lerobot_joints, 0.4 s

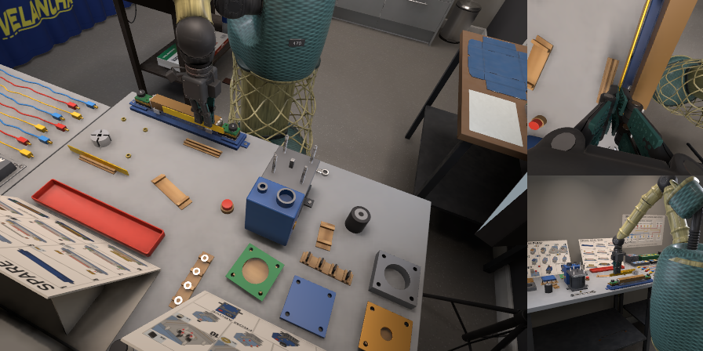R joints 163 14 -10 127 -17 -35 125, 558 -360 103, 0 0 -100, -83 56 0, 2. Torso joints 550. Base. Camera 1212 -364 668, -60 18 -78, 19 98 8
{"j1.pos": 162.7, "j2.pos": 13.9, "j3.pos": -10.1, "j4.pos": 126.6, "j5.pos": -17.4, "j6.pos": -34.8, "j7.pos": 124.9, "grip.pos": 2, "t1.pos": 550.2, "forward.pos": 0.0, "left.pos": 0.0, "turn_left.pos": 0.0}

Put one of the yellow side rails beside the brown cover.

{"j1.pos": 167.5, "j2.pos": 15.3, "j3.pos": -15.7, "j4.pos": 132.0, "j5.pos": -20.9, "j6.pos": -33.6, "j7.pos": 123.6, "grip.pos": 0, "t1.pos": 551.1, "forward.pos": 0.0, "left.pos": 0.0, "turn_left.pos": 0.0}
